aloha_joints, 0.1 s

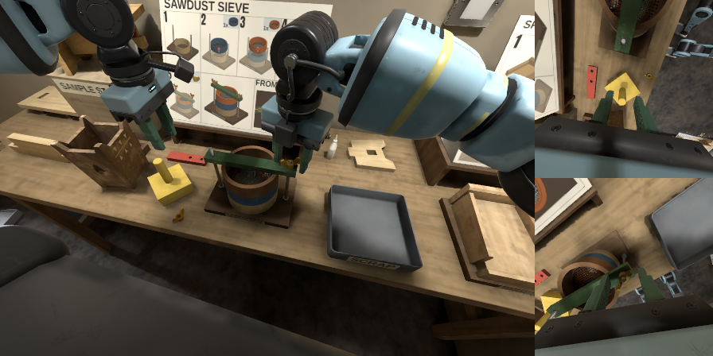R joints 124 2 -84 79 -88 97 -87, 503 57 938, 0 0 -100, -27 -96 0, 48. L joints -23 121 61 112 107 -86 -40, 468 318 970, 0 0 -100, -100 -6 0, 36. Torso joints 355. Base. Camera 205 21 1250, 60 17 -78, 28 -96 0
[-0.402, 2.109, 1.064, 1.948, 1.876, -1.505, -0.690, 0.33, 2.164, 0.034, -1.462, 1.376, -1.539, 1.689, -1.524, 0.44, 0.355, 0.000, 0.000, 0.000]

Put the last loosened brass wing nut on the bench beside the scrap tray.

[-0.402, 2.109, 1.064, 1.948, 1.876, -1.505, -0.690, 0.33, 2.164, 0.034, -1.462, 1.376, -1.538, 1.689, -1.524, 0.08, 0.355, 0.000, 0.000, 0.000]
